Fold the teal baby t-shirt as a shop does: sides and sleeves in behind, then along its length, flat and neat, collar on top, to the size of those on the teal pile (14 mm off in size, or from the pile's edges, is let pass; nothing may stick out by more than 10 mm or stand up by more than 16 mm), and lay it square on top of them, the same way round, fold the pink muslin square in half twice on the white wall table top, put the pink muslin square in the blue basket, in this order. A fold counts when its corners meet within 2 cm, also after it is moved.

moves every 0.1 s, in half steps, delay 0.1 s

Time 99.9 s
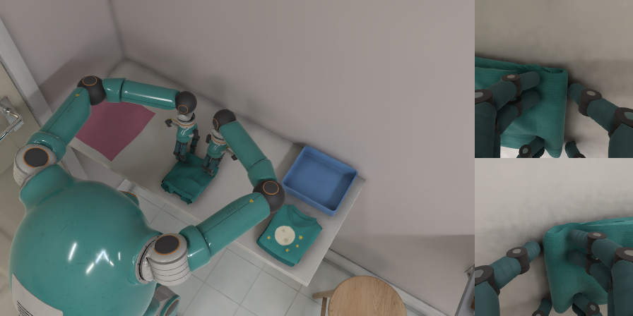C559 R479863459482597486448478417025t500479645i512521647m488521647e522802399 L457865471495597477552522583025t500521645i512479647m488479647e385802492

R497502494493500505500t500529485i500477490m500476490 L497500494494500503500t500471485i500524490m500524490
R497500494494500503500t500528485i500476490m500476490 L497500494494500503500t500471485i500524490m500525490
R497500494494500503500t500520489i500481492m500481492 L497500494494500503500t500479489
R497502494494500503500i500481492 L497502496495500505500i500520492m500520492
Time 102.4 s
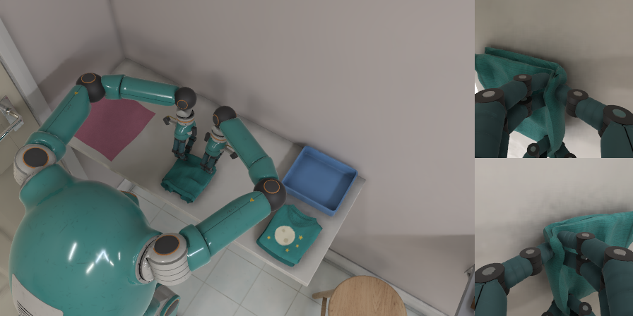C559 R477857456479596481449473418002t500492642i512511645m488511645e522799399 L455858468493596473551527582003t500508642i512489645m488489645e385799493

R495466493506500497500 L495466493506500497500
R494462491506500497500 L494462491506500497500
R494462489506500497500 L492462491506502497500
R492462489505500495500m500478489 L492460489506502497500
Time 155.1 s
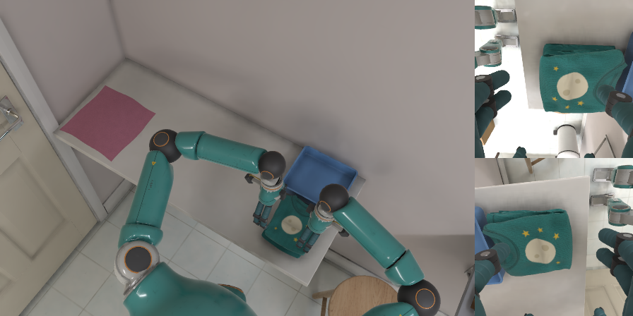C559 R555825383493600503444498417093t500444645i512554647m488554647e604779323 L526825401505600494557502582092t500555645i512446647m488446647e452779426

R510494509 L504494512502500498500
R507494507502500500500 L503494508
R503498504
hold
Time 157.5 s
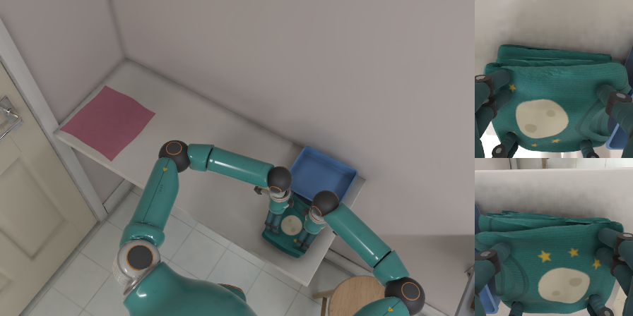C559 R556852394495600508450504413093t500444645i512554647m488554647e601794328 L535852408509600500550495586092t500555645i512446647m488446646e456792426

R500504500t500517500i500486500m500486500
Rt500512500m500489500
Rt500506499i500493500m500494500
Ri500496500m500497500
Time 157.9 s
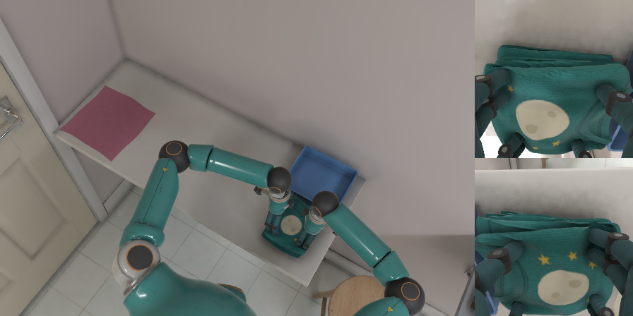C559 R556852394495600508450504413068t500458646i512543646m488543647e601794328 L535853408509600500550495586092t500555645i512446647m488446646e456793426

Rt500499500
Rt500502500i500495500m500495500
Rt500501500i500496500m500496500 Lt500503500i500496500m500497500
R502502500502502500500 L502502502500502500500m500496500
R502502500502506500500i500497500m500497500 L504502501500504500500i500496500
R504500499500506500500 L504502501500504500500i500497499m500497500
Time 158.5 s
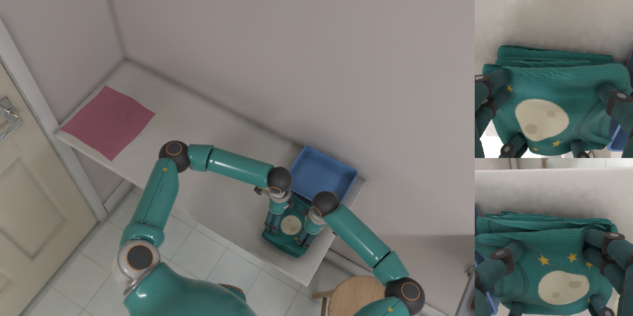C559 R556852394495600508450505414064t500459645i512540646m488540647e602794328 L535853408509600500550496586096t500557645i512444647m488444647e457793426

R504500499500506500500m500498500 L504500501502506500500
R502502500500506498500 L504500501502506500500i500498500
R502502500500506498500 L504502499500506500500i500499500
R502500500500508500500 L502502500500506500500
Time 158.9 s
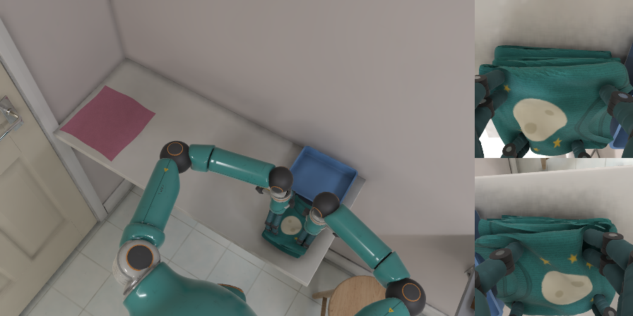C559 R556852394496600508446505416063t500459645i512538646m488539647e602794328 L536853408509600500554495584099t500558645i512441646m488442647e457793426

R504500499500508500500 L502502498i500501500m500500501
R504502499500506500500 L502500498500504500500
R502502500500506500500 L502500498500506500500m500501500
Li500501501
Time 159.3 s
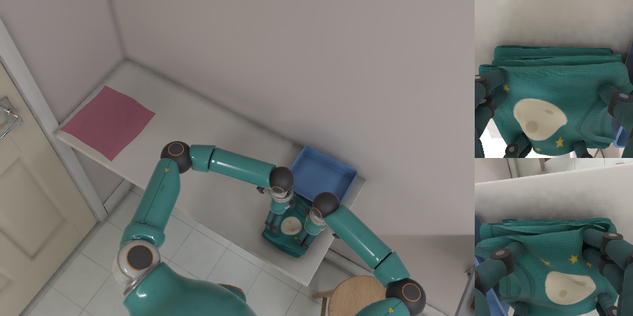C559 R557852394497600508442505419063t500459645i512538646m488539647e602794327 L536853407509600499557496582099t500558645i512441646m488442647e458793426

Lt500496501i500504501m500501500
Lt500491501i500509501m500505501
Lt500487501i500511501m500508501
Lt500491500
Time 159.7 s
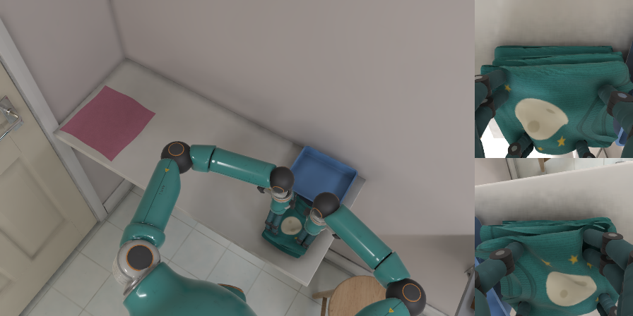C559 R557852394497600508440504420063t500459645i512538646m488539647e602794327 L536853407509600499558496581094t500555646i512444647m488443647e458793426

Lt500496500i500505500m500503500
Lt500501500i500502500
hold
Lt500502499m500500499
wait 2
R500500498t500498500i500501500m500501500
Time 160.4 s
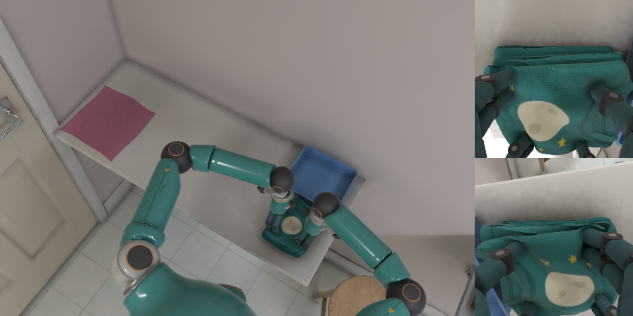C559 R557852394497600508440504420063t500459645i512538646m488539647e602794327 L536853407509600499558496581082t500549646i512451647m488448647e458793426

R499500496500502500500t500495500i500506500m500505500 Li500501499
R499502496t500493500i500510500m500509500
R499502496500502500500t500493500i500510500m500509500
R499502496t500496500i500509500m500508500 Lm500501500
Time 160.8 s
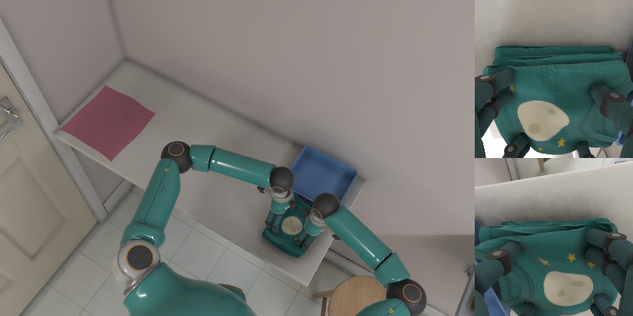C559 R557852393497600508439504421072t500454645i512543647m488544647e602794327 L536853407509600499558496581082t500549645i512451646m488448647e458793426

R497502496500502500500i500507500m500506500
R500500498500504500500t500499500i500506500
hold
R500502500502502500500m500502499
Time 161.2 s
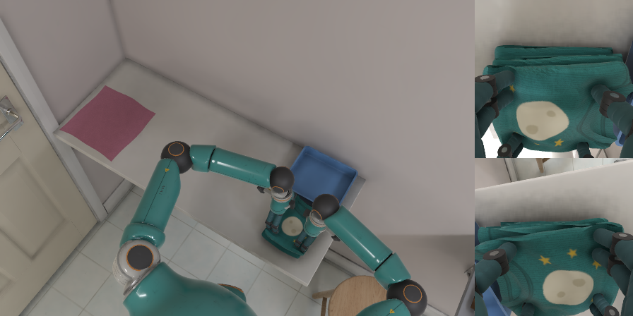C559 R557852393497600508438504422081t500451645i512549647m488550647e602794327 L536853407509600499558496581082t500549645i512452646m488449647e458793426

R500502500502502500500
R500502500500502500500i500502500
Ri500501500m500501500
Rm500500501
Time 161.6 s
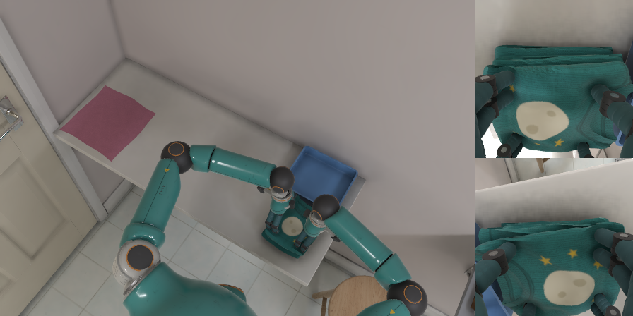C559 R557852393497600509437505423082t500451645i512550647m488550646e603794326 L536853407509600499558496581082t500549645i512452646m488449647e458793426

R500500500m500499500
Rt500505500i500496500m500495500
Rt500511500i500492500m500491500
Rt500515499i500489500m500488500
Rt500509499i500492500m500491500
Rt500506499i500492500m500492500
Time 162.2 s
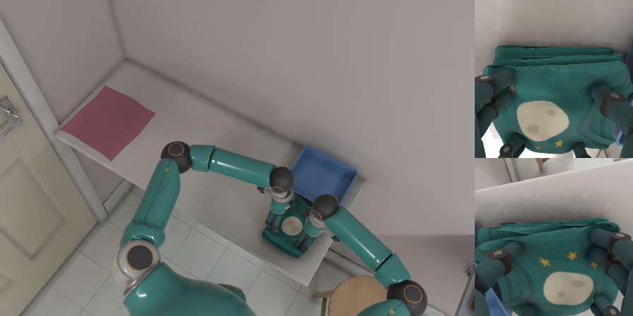C559 R557852392497600508437504423067t500459645i512544647m488544646e603794326 L536853407509600499558496581082t500549645i512452646m488449647e458793426

Rt500504500i500493500m500493500
Rt500502500m500495500
Rm500496500
Rt500501500i500497500m500497500
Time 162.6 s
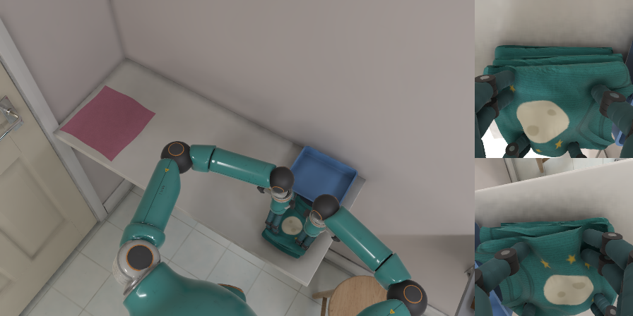C559 R557852392497600508437505423054t500466645i512537647m488536646e603794326 L536853407509600499558496581082t500549645i512452646m488449647e458793426

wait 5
Rt500500501
Ri500499500
hold
hold
R500490500 L500488502
R500476500 L500476500
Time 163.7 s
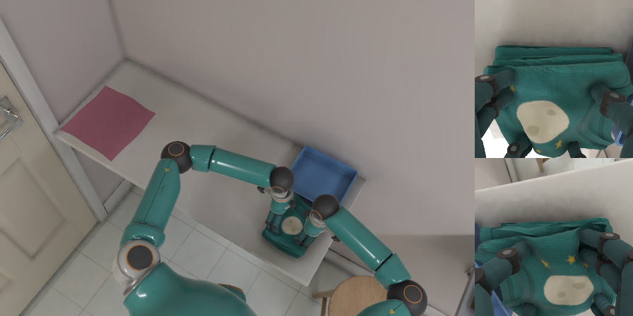C559 R557852392497600508437504423052t500466646i512535647m488535647e603794326 L536853407509600499558496581082t500549645i512452646m488449647e458793426

R500466500 L502466500
R500462498i500499500m500499500 L500462500t500509500i500491500m500494500
R500460500t500492500i500506500m500507500 L500460500
R500460500t500485500i500514500m500515500 L500460500
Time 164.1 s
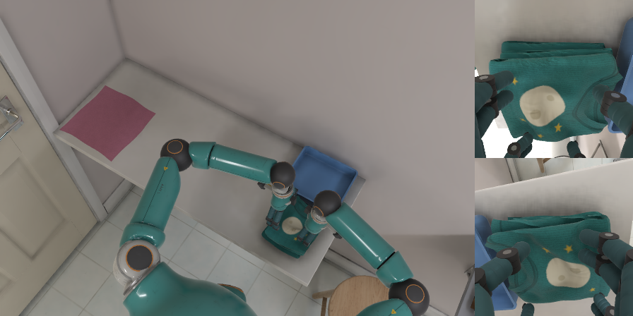C559 R557844392497600509437505423051t500466646i512534647m488534647e603791326 L536845407509600499558495581088t500553646i512448646m488447647e458790426

R500464500m500514500 L500464500i500497500
R500470500 L500472500
R498484500 L500482500
hold
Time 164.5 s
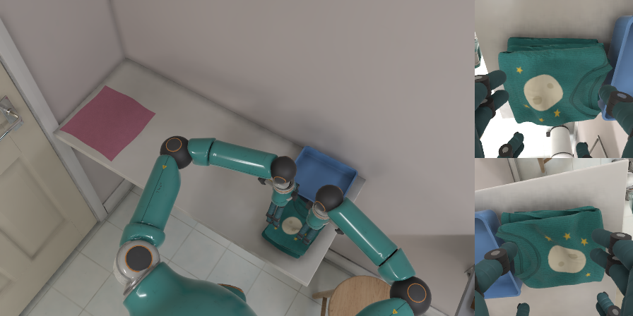C559 R557837392497600509437505423078t500452646i512547647m488547647e603787327 L536838407509600499558495581097t500558646i512443646m488443647e458786425

R500500502
hold
R500500500t500505500i500496500m500496500 L500502500t500494500i500505500m500504500
R500506500500498500500t500512500i500488500m500488500 L500506500t500493500i500512500m500512500
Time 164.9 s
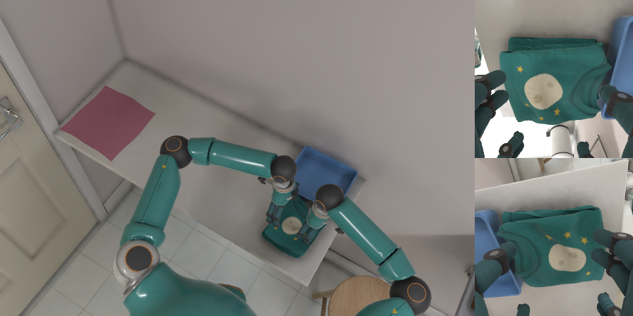C559 R557837393497600509437505423079t500451646i512548647m488548647e602787327 L536838407509600499558495581097t500558646i512443646m488443647e458786425

R500510500 L500512498e498498500
R500516502498496500500t500508499i500494500m500494500 L500516498498500500500t500492500i500506500m500505500
R498518502498494502500t500501500i500498500m500498500 L500516500t500501500i500501500
R498520502498494502500t500507498i500494499m500494499 L500520498498498502500t500494500i500507500m500506500
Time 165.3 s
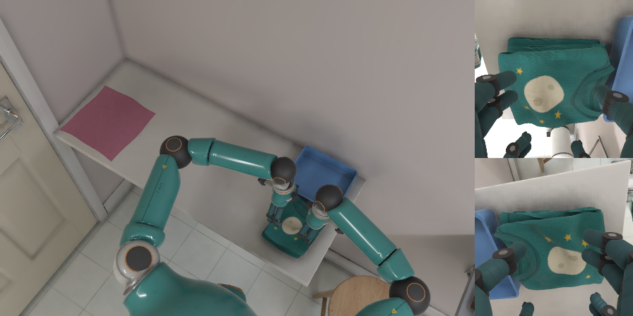C559 R557840393496600508439504421058t500463645i512538647m488538647e602788327 L536840407509600498558496581079t500549646i512453646m488453647e458786425

R500520502498496500500t500518496i500485497m500485497 L500520498498498502500t500502500i500502500m500502500
R500520502498496500500t500505500i500496500m500496500 L500520498t500496500i500501500
R501520504498494502500t500495501i500503501m500503501 L498518498498498500500t500490500i500506500m500507500
R501516504498494502500 L498516498t500497500i500499500m500499500
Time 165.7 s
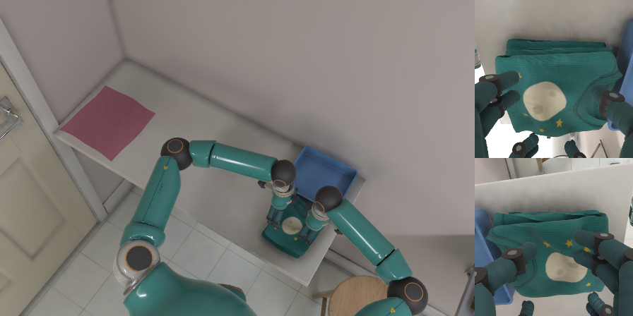C559 R556844393495600506442502419039t500473644i512529646m488529645e602790328 L536845407508600498557498582075t500548646i512456646m488456647e458788425

R500512502e498500502 L500512500498500500500
R498506500 L502506500i500496500
R500502500500500500500 Lt500502500
hold
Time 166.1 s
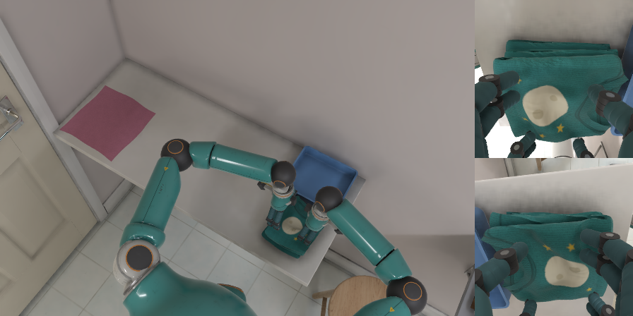C559 R556846394494600506443501418054t500464645i512535647m488535647e602791328 L536847407507600496557499582073t500545646i512456646m488455647e458790425

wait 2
L500500500
R500502500t500496500i500504500m500504500 L500504500t500505500i500496500m500496500
R500514500t500487500i500512500m500513500 L500516500t500513500i500487500m500488500
R500528500t500483500i500517500m500517500 L500528500t500516500i500485500m500485500
R500532500 L500530500i500488500
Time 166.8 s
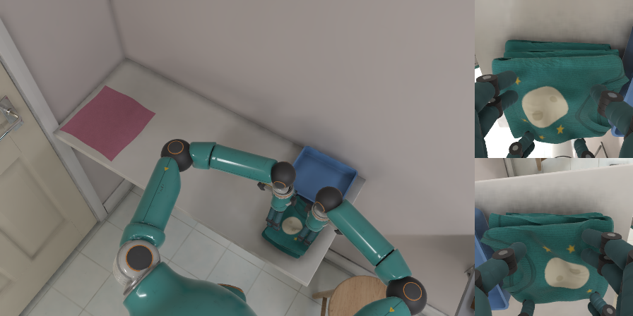C559 R557847394494600505443501418062t500460645i512539647m488539647e602792328 L536848407508600496557499582081t500550646i512451647m488452647e458791425

R500526500 L500524502
R500514500 L501514504
L503504504
R500492500 L503492504i500499500m500499500
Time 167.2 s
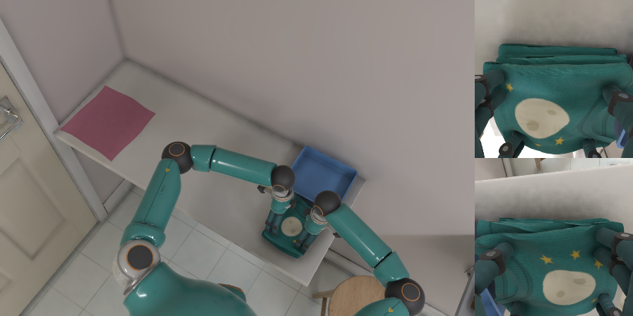C559 R556852394494600505443501418088t500447645i512552647m488552647e602795328 L536853407507600496557499582104t500562646i512440647m488440647e458793425

R500480500m500501500 L503480504
R500468500i500502500 L500466502
R500458500i500501500 L500458502
R500452500 L500450500
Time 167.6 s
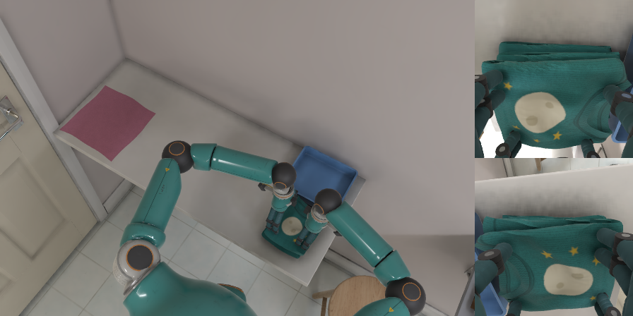C559 R556849394494600505443501418089t500447645i512553647m488553647e602793328 L536849408507600496557499582106t500562646i512439647m488439647e459792425

R500448500 L500448500
R500452500 L500452500
R500460500 L500462500e504474497
R500472500 L500472500
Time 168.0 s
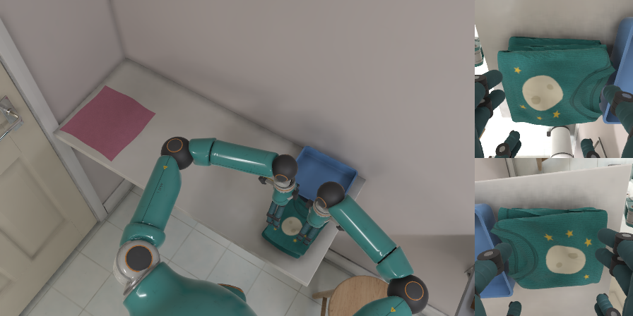C559 R557838394494600506443501418089t500446645i512553647m488553647e602788328 L536839408508600496557499582106t500562646i512439647m488439647e459786425

R500482502 L500482500
hold
R498498500
hold
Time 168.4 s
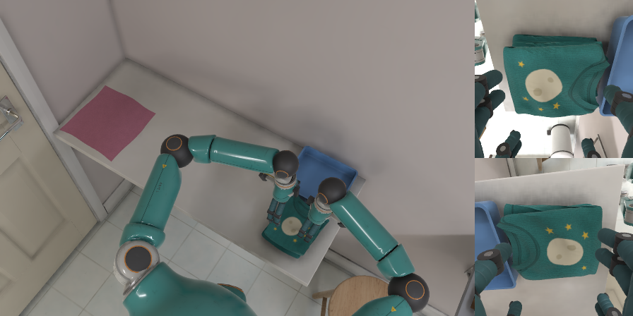C559 R557834394494600505443501418089t500446645i512553647m488553647e601785328 L537834408507600496557499582106t500562646i512439647m488439647e459783425

R500500500
Rt500504500i500497500m500496500 Lt500495500i500504500m500504500
R506500499500498500500t500512500i500489500m500488500 L500502500t500488500i500512500m500511500
R512502498i500489500 L502504498t500488500m500512500
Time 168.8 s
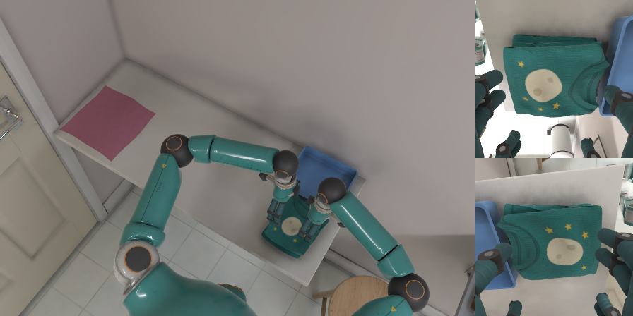C559 R556834394494600505443501418086t500448645i512552647m488551647e601785328 L536834408507600496557499582102t500560646i512441647m488441647e459783425

R518502497500498502500t500509500i500489500m500488500 L502506498i500512500m500511500
R520502499500496502500t500505500i500495500m500495500 L502508498t500495500i500512500m500512500
R520502499500494500500t500503500i500495500m500496500 L502508498t500497500i500512500m500512500
R520504497500494500500t500499500i500494499m500495499 L504508497t500495500i500512500m500512500
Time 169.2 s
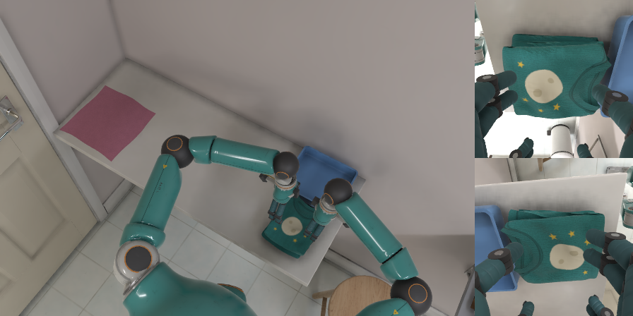C559 R560834393493600505446501416064t500459645i512541647m488539647e603786326 L537836407507600496557499582077t500549646i512456647m488455647e459784425

R524506496500496502500t500510499i500486498m500488498 L504508497t500493500i500512500m500512500
R526510498500496502500t500506500i500496500m500496500 L503510495t500491500i500512500m500512500
R526512498500494500500t500501500i500502500m500503500e510500486 L503510495t500491500i500511500m500512500
R524512498500494500500i500506501m500506501 L504510497t500489500i500505500m500505500
